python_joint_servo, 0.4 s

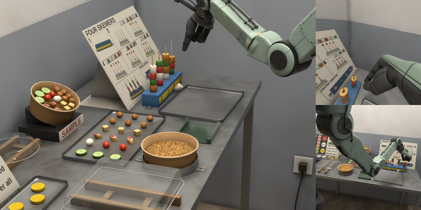R joints -2 34 84 -21 -80 65, 821 -27 164, 36 23 -91, 53 -85 -1, 0, tips 20 47 149, 22 64 151, 8 53 90, -13 48 80. Torso joints 636. Base. Camera -542 1154 672, 73 -56 -38, -62 -79 -2
arm.servo_j([-0.028, 0.599, 1.467, -0.360, -1.393, 1.133])
arm.gripper.move(0.000)
arm.move_thumb(0.020, 0.047, 0.149)
arm.move_index(0.022, 0.064, 0.151)
arm.move_middle(0.008, 0.053, 0.090)
arm.move_ring(-0.013, 0.048, 0.080)
torso.move(0.636)
base.move(0.000, 0.000, 0.000)

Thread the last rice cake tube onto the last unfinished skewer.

arm.servo_j([-0.029, 0.583, 1.474, -0.355, -1.379, 1.144])
arm.move_thumb(0.020, 0.057, 0.145)
arm.move_index(0.023, 0.053, 0.147)
arm.move_middle(0.008, 0.052, 0.086)
arm.move_ring(-0.013, 0.048, 0.076)
